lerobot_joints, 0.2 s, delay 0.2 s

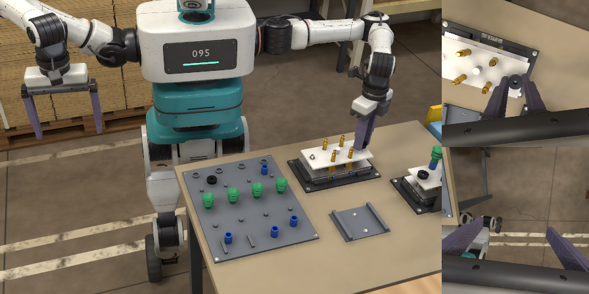R joints -11 126 30 105 -51 94 -150, 370 -348 256, 0 0 -100, 0 -100 0, 128. L joints 96 95 -88 120 -86 97 -122, 320 444 78, 0 0 -100, -55 83 0, 28. Torso joints 340. Base. Camera 1365 -159 991, -76 14 -64, 17 99 1
{"right_j1.pos": -11.0, "right_j2.pos": 126.5, "right_j3.pos": 30.0, "right_j4.pos": 105.4, "right_j5.pos": -51.3, "right_j6.pos": 93.8, "right_j7.pos": -150.0, "right_grip.pos": 100, "left_j1.pos": 96.1, "left_j2.pos": 95.3, "left_j3.pos": -87.8, "left_j4.pos": 119.9, "left_j5.pos": -86.2, "left_j6.pos": 97.2, "left_j7.pos": -121.6, "left_grip.pos": 22, "t1.pos": 340.0, "forward.pos": 0.0, "left.pos": 0.0, "turn_left.pos": 0.0}

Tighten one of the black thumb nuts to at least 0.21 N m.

{"right_j1.pos": -11.0, "right_j2.pos": 126.5, "right_j3.pos": 30.0, "right_j4.pos": 105.4, "right_j5.pos": -51.3, "right_j6.pos": 93.8, "right_j7.pos": -149.9, "right_grip.pos": 100, "left_j1.pos": 94.5, "left_j2.pos": 95.5, "left_j3.pos": -86.4, "left_j4.pos": 119.6, "left_j5.pos": -86.2, "left_j6.pos": 97.0, "left_j7.pos": -97.2, "left_grip.pos": 34, "t1.pos": 340.0, "forward.pos": -0.1, "left.pos": -0.1, "turn_left.pos": 0.0}
